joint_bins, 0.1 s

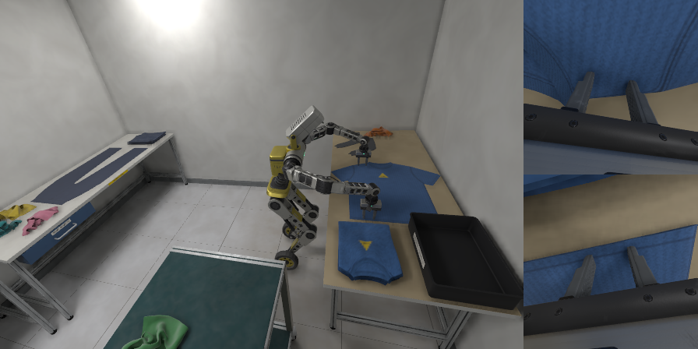R joints 103 44 -120 74 -74 72 -65, 531 -319 815, 0 0 -100, -100 1 0, 46. L joints 95 44 -108 73 -82 77 -63, 537 305 815, 1 0 -100, -100 1 -1, 46. Torso joints 312. Base. Camera 316 -1528 1913, -28 80 -54, 96 25 -13

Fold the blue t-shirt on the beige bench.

128 128 128 128 128 128 128 106 128 128 128 128 128 128 128 106 128 128 128 128
